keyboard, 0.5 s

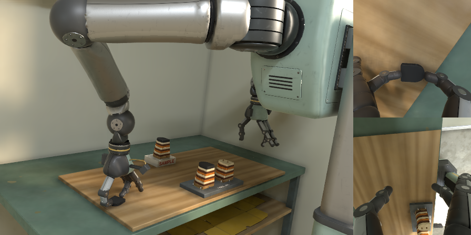R 339 305 1302, 0 100 0, 71 0 -71, 82, tips 0 -51 145, 23 96 135, 0 49 146, -23 101 130. L -133 427 890, 0 100 1, -43 1 -90, 42, tips 0 32 129, 23 -99 132, 0 -27 130, -23 -100 131. Base. Camera 444, 2 18 98, 100 -10 0

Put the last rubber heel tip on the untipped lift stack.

L> d1 r16 x17 thumb 0 -1 0 index 0 7 5 middle 0 2 0 ring 0 5 3
